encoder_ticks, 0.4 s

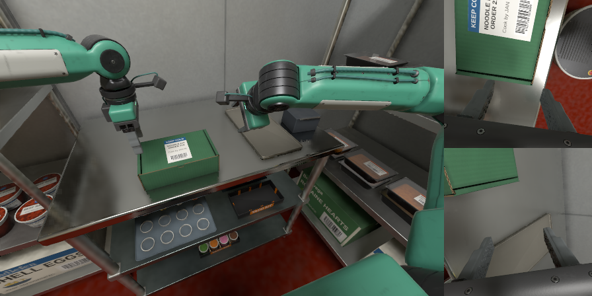R joints 115 57 -98 130 66 -76 -15, 567 -219 192, 71 5 -70, 70 2 71, 70. L joints 121 25 -109 96 117 -83 -23, 570 72 169, 0 0 -100, -100 -3 0, 65. Torso joints 567. Base. Head -18 40. Camera 136 -27 468, 73 -24 -65, -31 -95 0
3357,2697,935,3526,2794,1183,1877,70,3427,2327,811,3137,3383,1103,1782,65,567,0,0,2048,1844,2503

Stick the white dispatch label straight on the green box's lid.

3357,2697,935,3525,2794,1184,1876,70,3466,2426,810,3190,3390,1063,1744,70,567,0,0,2048,1845,2503
